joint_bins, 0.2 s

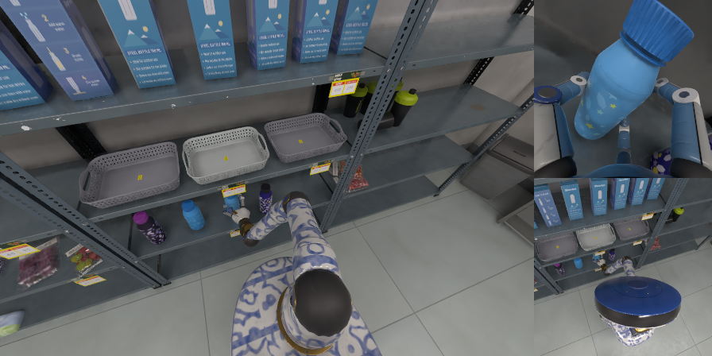R joints 22 108 33 82 -27 -75 56, 662 89 104, 98 9 -16, 9 -100 -1, 75, tips 0 -56 146, 32 21 146, -36 24 146. Torso joints 449. Base. Camera 14 126 1015, 62 -21 -75, -32 -95 0

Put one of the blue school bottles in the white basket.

130 123 129 137 130 125 125 109 128 128 128 129 128 129 128 128 128 128 128 128 128
